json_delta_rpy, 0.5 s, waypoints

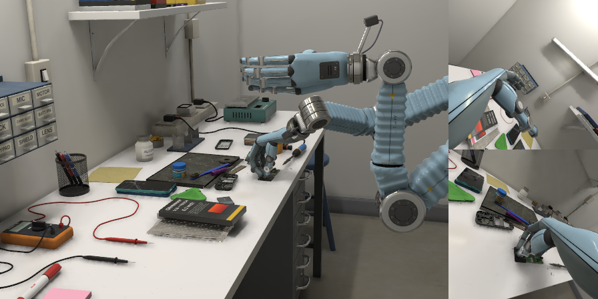R 680 -78 23, 0 4 -100, 87 -50 -2, 1, tips 16 82 125, 25 98 128, 6 100 127, -11 94 123, -28 98 106. L 589 220 370, 74 -67 -2, -67 -74 4, 108, tips 16 -23 126, 25 -155 127, 7 -155 127, -11 -156 122, -28 -156 103. Camera 325 1392 519, 29 -92 -27, -95 -30 -3

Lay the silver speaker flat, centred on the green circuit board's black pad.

{"right": {"position": {"x": -0.6, "y": -0.1, "z": -0.8}, "grip": 0.13, "thumb": {"thumb_x": 0.0, "thumb_y": -8.0, "thumb_z": 1.1}, "index": {"index_x": 0.0, "index_y": 6.1, "index_z": -0.1}, "middle": {"middle_x": 0.0, "middle_y": 3.5, "middle_z": 1.0}, "ring": {"ring_x": 0.0, "ring_y": 10.4, "ring_z": 0.0}, "little": {"little_x": 0.0, "little_y": 10.2, "little_z": 0.0}}, "left": {"position": {"x": -0.1, "y": 0.3, "z": 0.0}}}
